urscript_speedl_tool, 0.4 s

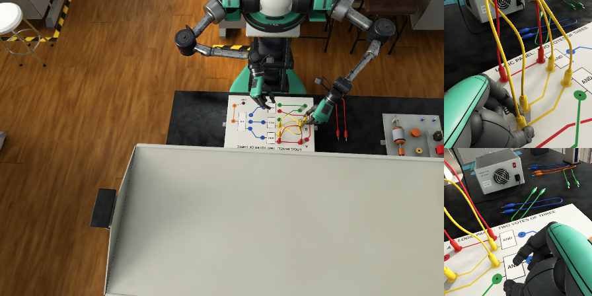R 118 1283 758, 60 67 -43, -58 -1 -82, 12, tips 15 28 125, 15 66 126, 6 44 74, -10 40 66, -22 39 60. L 278 1329 699, -45 88 17, 30 -3 95, 5, tips 20 -33 124, 16 -62 125, 7 -45 62, -10 -43 56, -22 -42 51. Base. Camera 1396, -8 92 39, 100 8 0

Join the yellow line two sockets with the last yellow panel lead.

speedl(in_tool([0.000, 0.000, 0.000, 0.00, 0.00, 0.00]), a=5) # right
rq_move(224) # right
set_thumb([0.000, 0.000, 0.000]) # right
set_index([0.000, 0.000, 0.000]) # right
set_middle([0.000, 0.000, 0.000]) # right
set_ring([0.000, 0.000, 0.000]) # right
set_little([0.000, 0.000, 0.000]) # right
speedl(in_tool([0.011, 0.000, -0.021, 0.00, 0.00, 0.00]), a=5) # left
rq_move(232) # left
set_thumb([-0.011, 0.008, 0.000]) # left
set_index([0.000, 0.000, 0.000]) # left
set_middle([0.002, 0.008, 0.015]) # left
set_ring([0.002, 0.003, 0.009]) # left
set_little([0.001, 0.006, 0.016]) # left
set_base([0.000, 0.000, 0.000])
